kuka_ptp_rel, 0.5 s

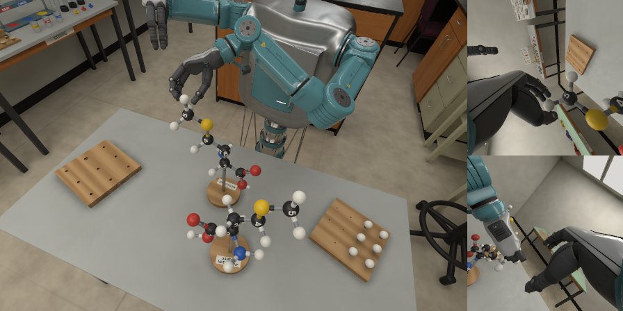R joints 101 48 -53 100 90 -70 13, 520 -157 485, 29 27 -92, 68 62 39, 89, tips 15 -5 125, 24 98 126, 7 99 125. L joints 91 9 -64 100 36 -80 -17, 559 -52 389, 82 22 -53, -23 97 4, 34, tips 15 -23 124, 24 -71 125, 7 -72 125. Torso joints 352. Base. Camera 918 338 779, -54 -35 -77, -59 81 5

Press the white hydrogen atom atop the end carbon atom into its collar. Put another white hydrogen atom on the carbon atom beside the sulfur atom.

R: PTP_REL {A1 4.73, A2 -6.01, A3 -3.31, A4 -1.08, A5 -1.97, A6 -7.22, A7 -12.11}
R: GRIP(88.4)
L: PTP_REL {A1 1.77, A2 -0.73, A3 4.13, A4 5.06, A5 5.02, A6 -5.42, A7 2.74}
L: GRIP(33.6)
